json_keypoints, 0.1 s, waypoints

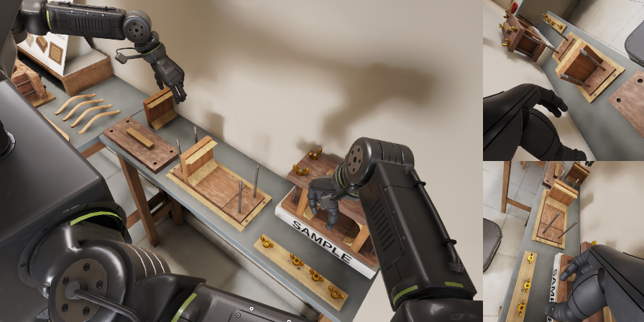R 427 -282 242, -12 -24 -96, 39 88 -27, 21, tips 13 16 104, 13 63 105, 5 37 63, -8 34 56, -17 33 50. L 497 282 206, 19 27 -94, -13 96 25, 56, tips 13 -5 105, 20 -74 105, 5 -74 105, -9 -34 56, -18 -32 50. Base. Camera 66 -385 761, 51 44 -74, 68 -73 3
{"right": {"points": [440.8, -253.1, 357.2, 418.8, -300.5, 247.2, 435.1, -264.4, 236.1], "thumb": [12.8, 16.0, 104.5], "index": [13.1, 62.6, 105.3], "middle": [5.1, 36.7, 62.5], "ring": [-8.2, 33.7, 55.9], "little": [-17.4, 32.9, 50.3]}, "left": {"points": [474.8, 249.3, 318.8, 492.7, 318.4, 215.1, 502.3, 245.0, 196.0], "thumb": [12.8, -4.5, 104.6], "index": [19.7, -73.6, 104.9], "middle": [5.5, -73.6, 105.3], "ring": [-8.7, -34.0, 55.8], "little": [-18.0, -32.5, 49.9]}, "base": [0.0, 0.0, 0.000]}

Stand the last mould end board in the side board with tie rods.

{"right": {"points": [439.7, -252.6, 357.1, 418.9, -300.3, 247.1, 435.2, -264.1, 236.0], "thumb": [12.9, 15.1, 104.5], "index": [13.1, 62.7, 105.3], "middle": [5.8, 36.8, 62.2], "ring": [-8.3, 33.6, 56.3], "little": [-18.0, 32.9, 50.2]}, "left": {"points": [503.1, 330.1, 290.2, 515.8, 401.4, 187.0, 525.4, 328.1, 166.2], "thumb": [12.9, -4.0, 104.5], "index": [19.7, -73.8, 104.9], "middle": [5.5, -73.8, 105.3], "ring": [-8.7, -34.0, 55.7], "little": [-17.7, -32.3, 49.9]}, "base": [0.1, -0.2, 0.000]}
